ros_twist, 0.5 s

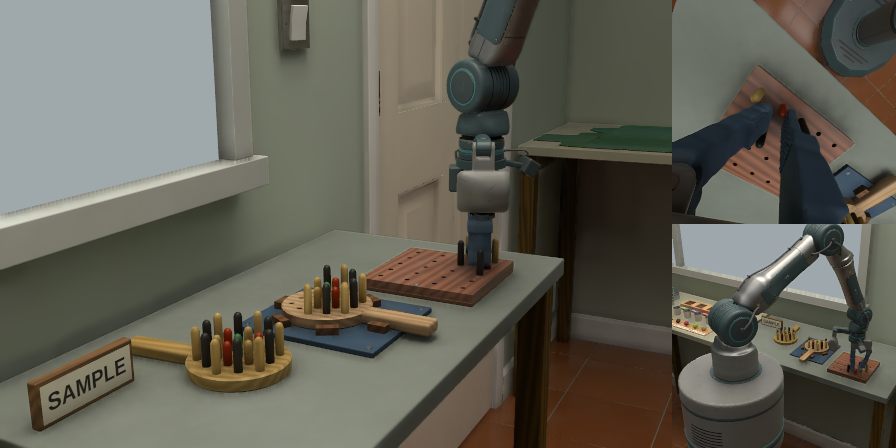R 482 -296 858, -1 0 -100, -24 97 0, 16. Base. Camera 235 839 1200, 37 -90 -25, -93 -38 -2

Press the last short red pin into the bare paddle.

twist: {linear: {x: -0.002, y: -0.003, z: -0.009}, angular: {x: 0.00, y: 0.00, z: 0.00}}
gripper: {position: 0.016}
cmd_vel: {linear: {x: 0.000, y: 0.000}, angular: {z: 0.000}}
